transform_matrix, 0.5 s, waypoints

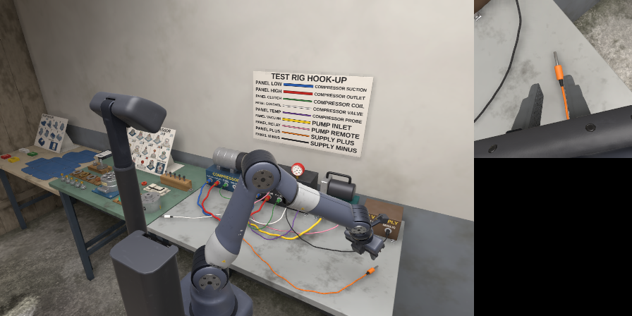R 416 -411 927, 47 -20 -86, -39 -92 0, 29. Base. Camera -466 -441 1643, 77 49 -41, 52 -85 -3
matrix: 0.796 -0.387 0.466 0.416 -0.333 -0.922 -0.197 -0.411 0.506 0.002 -0.863 0.927; gripper: 0.029
base: 0.000 0.000 0.000

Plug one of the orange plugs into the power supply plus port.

matrix: 0.781 -0.427 0.456 0.410 -0.367 -0.904 -0.217 -0.413 0.505 0.002 -0.863 0.894
